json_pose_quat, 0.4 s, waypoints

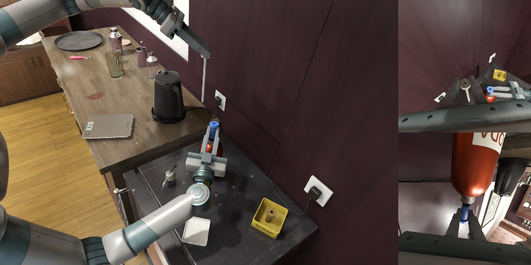R 723 -22 248, 63 75 19, -77 64 0, 20. L 756 115 486, 66 -41 -63, -53 -85 0, 30. Base. Camera 327 -573 855, 38 63 -68, 87 -49 4
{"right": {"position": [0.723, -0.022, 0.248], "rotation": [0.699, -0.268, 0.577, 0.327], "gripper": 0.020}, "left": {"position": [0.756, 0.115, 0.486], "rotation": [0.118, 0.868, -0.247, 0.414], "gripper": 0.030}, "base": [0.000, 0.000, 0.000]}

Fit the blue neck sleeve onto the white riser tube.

{"right": {"position": [0.722, -0.022, 0.243], "gripper": 0.000}, "left": {"gripper": 0.000}}
